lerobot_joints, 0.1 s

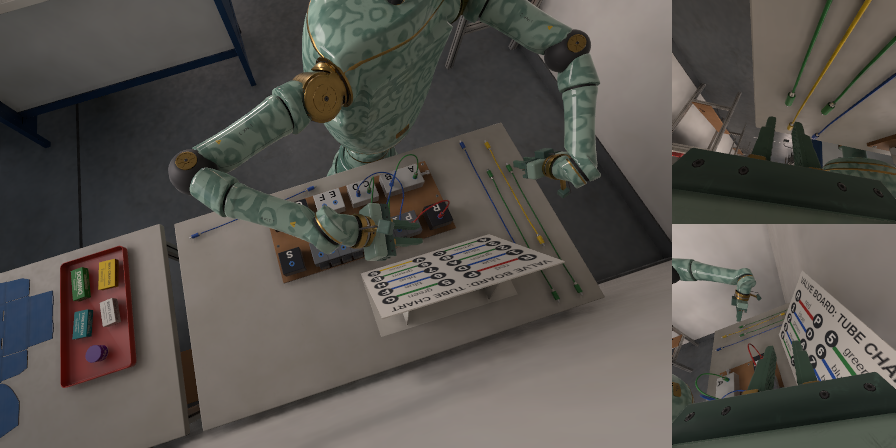R joints 42 100 -38 126 -52 37 -58, 431 -286 1129, 52 71 -49, 80 -59 -1, 24. L joints 90 17 -112 57 -118 127 -30, 473 210 890, -55 25 -80, -41 -91 -1, 24. Torso joints 340. Base. Camera 501 -516 1801, -29 17 -94, 67 74 -7
{"right_j1.pos": 42.1, "right_j2.pos": 99.7, "right_j3.pos": -38.2, "right_j4.pos": 126.3, "right_j5.pos": -52.3, "right_j6.pos": 36.7, "right_j7.pos": -58.4, "right_grip.pos": 21, "left_j1.pos": 89.6, "left_j2.pos": 16.9, "left_j3.pos": -112.2, "left_j4.pos": 57.4, "left_j5.pos": -117.9, "left_j6.pos": 126.9, "left_j7.pos": -29.7, "left_grip.pos": 21, "t1.pos": 340.4, "forward.pos": 0.0, "left.pos": 0.0, "turn_left.pos": 0.0}

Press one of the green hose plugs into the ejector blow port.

{"right_j1.pos": 42.2, "right_j2.pos": 99.9, "right_j3.pos": -38.4, "right_j4.pos": 126.4, "right_j5.pos": -52.0, "right_j6.pos": 36.6, "right_j7.pos": -58.5, "right_grip.pos": 21, "left_j1.pos": 89.6, "left_j2.pos": 17.0, "left_j3.pos": -112.1, "left_j4.pos": 57.7, "left_j5.pos": -118.0, "left_j6.pos": 126.9, "left_j7.pos": -29.5, "left_grip.pos": 21, "t1.pos": 340.4, "forward.pos": 5.3, "left.pos": 5.4, "turn_left.pos": -0.4}
